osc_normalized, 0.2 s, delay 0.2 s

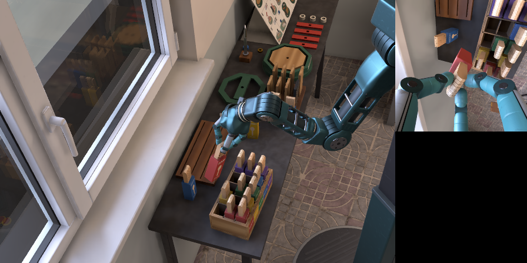R 259 436 318, 12 34 -93, -92 -32 -23, 16, tips 0 -20 153, 12 7 151, -13 7 150. Base. Camera -703 859 1527, 64 -23 -73, -42 -90 -9

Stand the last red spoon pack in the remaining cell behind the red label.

[-0.126, 0.109, -0.101, -0.219, -0.014, 0.157, 0.99, 0.000, 0.000, 0.000, 0.000, 0.000, 0.000, 0.000, 0.000, 0.006, 0.000, 0.000, 0.000]
